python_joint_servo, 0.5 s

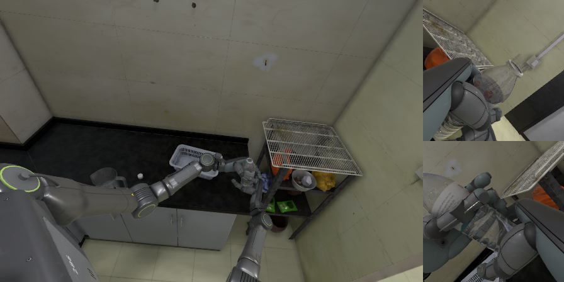R joints 44 -6 31 117 -37 -42, 805 105 245, 9 99 -9, 99 -8 15, 84, tips 18 5 148, 25 106 150, 5 107 149, -15 108 145, -32 107 130. L joints 35 5 65 85 -46 6, 790 22 329, 2 -99 -13, -100 -1 -8, 4, tips 14 -35 146, 25 -62 149, 5 -53 146, -14 -64 143, -33 -81 129. Torso joints 887. Camera 199 -145 1038, 58 45 -68, 68 -72 10
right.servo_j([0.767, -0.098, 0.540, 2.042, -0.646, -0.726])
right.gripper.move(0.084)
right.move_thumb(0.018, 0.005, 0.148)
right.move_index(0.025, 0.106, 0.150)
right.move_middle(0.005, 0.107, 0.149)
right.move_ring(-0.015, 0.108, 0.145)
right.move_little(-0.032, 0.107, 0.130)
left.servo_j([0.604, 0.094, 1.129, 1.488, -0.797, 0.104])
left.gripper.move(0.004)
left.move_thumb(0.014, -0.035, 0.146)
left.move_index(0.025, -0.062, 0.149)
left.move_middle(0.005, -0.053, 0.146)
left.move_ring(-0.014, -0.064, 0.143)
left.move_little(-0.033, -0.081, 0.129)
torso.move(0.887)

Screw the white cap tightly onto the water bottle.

right.servo_j([0.781, -0.106, 0.512, 2.064, -0.643, -0.754])
right.move_little(-0.032, 0.109, 0.129)
left.servo_j([0.604, 0.095, 1.133, 1.481, -0.799, 0.108])
left.gripper.move(0.000)
left.move_thumb(0.017, -0.050, 0.143)
left.move_index(0.024, -0.053, 0.146)
left.move_little(-0.033, -0.082, 0.129)
